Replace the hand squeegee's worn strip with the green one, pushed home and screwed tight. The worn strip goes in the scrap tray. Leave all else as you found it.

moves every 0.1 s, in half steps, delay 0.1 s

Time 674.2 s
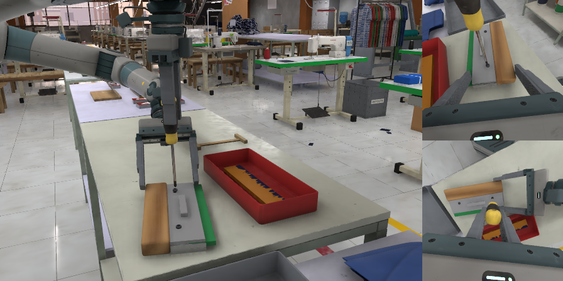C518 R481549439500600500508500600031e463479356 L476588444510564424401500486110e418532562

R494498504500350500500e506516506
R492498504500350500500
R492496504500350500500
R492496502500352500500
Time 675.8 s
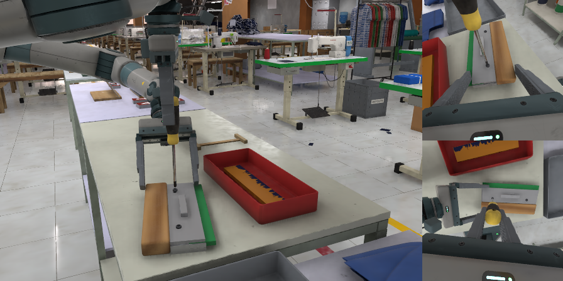C518 R479549439500600500514500401031e465489355 L476588444510564424401500486110e418532562

R500506498500388500500
R498514500
R496514502500510500500
R496510502500576498500
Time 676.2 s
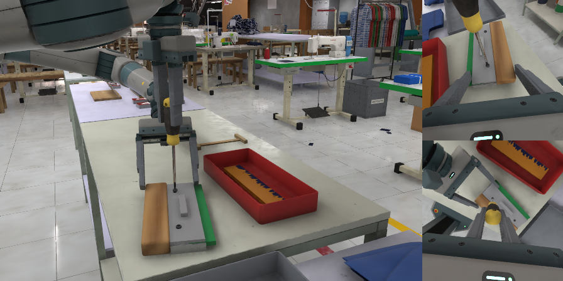C518 R480550438500600500572500431031e465491355 L476588444510564424401500486110e418532562

R494504504500622500500e502496506
R494504504500642500500
R496504506500650500500e502490508
R496504506500652500500
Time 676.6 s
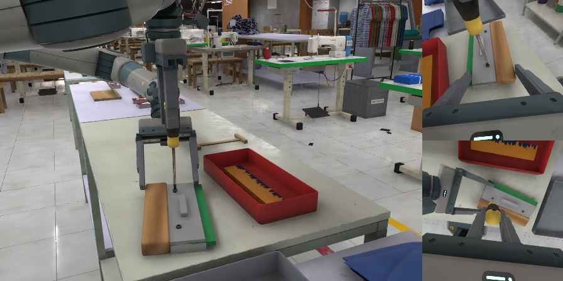C518 R479551438500600500538500408031e465491355 L476588444510564424401500486110e418532562

R498504506500654500500
R498504506500654500500e502490508
R500504506502654500500
R500504504502654500500
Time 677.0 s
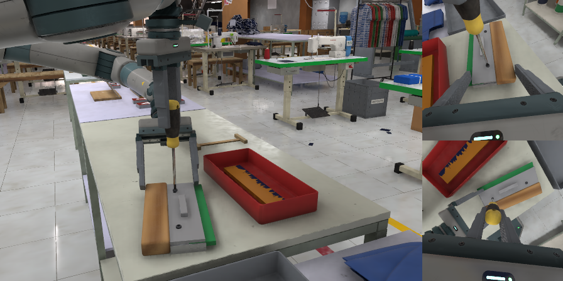C518 R479551439500600500456500410031e465489356 L476588444510564424401500486110e418532562

R500504504502654500500e498490500
R502504504502654500500
R502504504500654500500
R502504502500654500500
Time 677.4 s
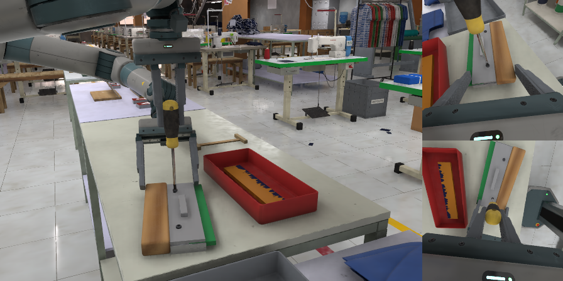C518 R480551440500600500403500474031e465486356 L476588444510564424401500486110e418532562

R502504500502654500500e498488500
R502504498502654498500
R502504498502656498500
R500504498500656498500
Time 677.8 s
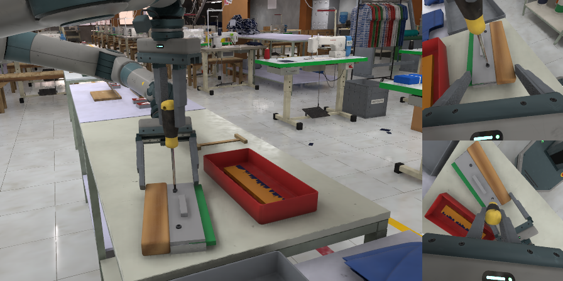C518 R480551440500600500417500556031e465484356 L476588444510564424401500486110e418532562

R500504498500654500500e498490500
R500504498500654500500
R500504496502654500500
R498504496500654498500e496486496
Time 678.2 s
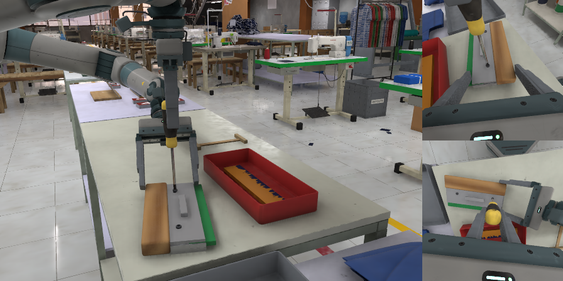C518 R481551439500600500498500600031e464482356 L476588444510564424401500486110e418532562

R496504496500652498500
R496504498500620498500
R496502500500574498500
R498502500
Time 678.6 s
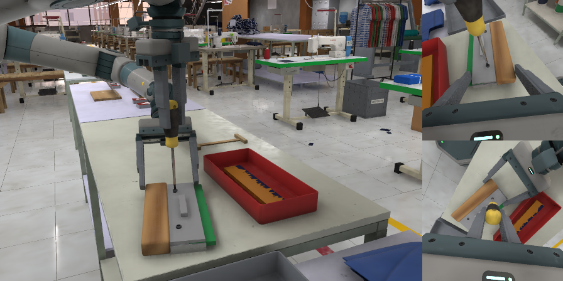C518 R481551438500600500572500570031e463480355 L476588444510564424401500486110e418532562

R498502500500514500500
hold
hold
hold
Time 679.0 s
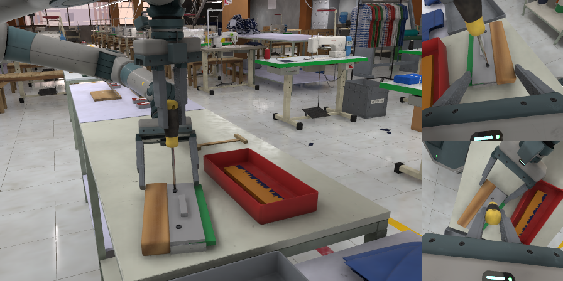C518 R481551438500600500581500559031e463479355 L476588444510564424401500486110e418532562

R498494500500492500500
R498486502500476500500
R500484502500436500500
R500486504500398498500e504504508
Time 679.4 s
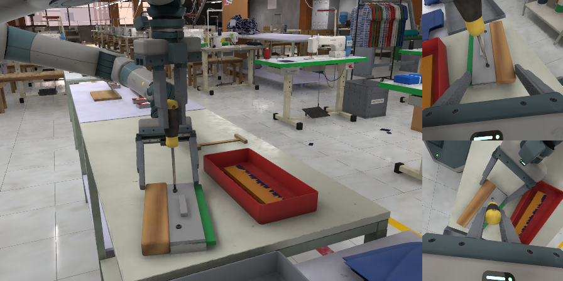C518 R481551438500600500580500560031e463480355 L476588444510564424401500486110e418532562

R498492506500370498500e504508504
R498496506500358498500e506512508
R496498506500352500500
R496498506500352500500
